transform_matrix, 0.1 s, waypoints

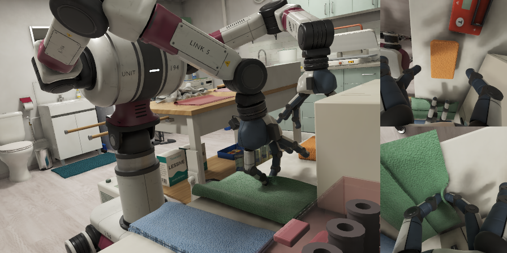R 583 2 841, 4 20 -98, 21 96 20, 4, tips 0 -12 145, 23 102 129, 0 9 147, -23 102 129. L 590 243 908, 0 0 -100, 100 8 0, 93, tips 0 56 145, 23 -102 129, 0 -54 147, -23 -103 129. Camera 936 -527 1103, -73 65 -20, 68 72 -12
right matrix: -0.976 0.214 0.044 0.583 0.219 0.956 0.196 0.002 0.000 0.201 -0.980 0.841; gripper: 0.004; thumb: 0.000 -0.012 0.145; index: 0.023 0.102 0.129; middle: 0.000 0.009 0.147; ring: -0.023 0.102 0.129
left matrix: -0.079 0.997 -0.001 0.590 0.997 0.079 0.003 0.243 0.003 -0.001 -1.000 0.908; gripper: 0.093; thumb: 0.000 0.056 0.145; index: 0.023 -0.102 0.129; middle: 0.000 -0.054 0.147; ring: -0.023 -0.103 0.129

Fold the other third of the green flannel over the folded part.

right matrix: -0.996 0.088 0.016 0.581 0.089 0.966 0.244 0.002 0.006 0.244 -0.970 0.841; gripper: 0.001; thumb: 0.000 -0.008 0.145; index: 0.023 0.103 0.129; middle: 0.000 0.003 0.146; ring: -0.023 0.103 0.129
left matrix: -0.080 0.997 -0.001 0.591 0.997 0.080 0.003 0.242 0.003 -0.001 -1.000 0.908; gripper: 0.092; middle: 0.000 -0.055 0.146; ring: -0.023 -0.102 0.130
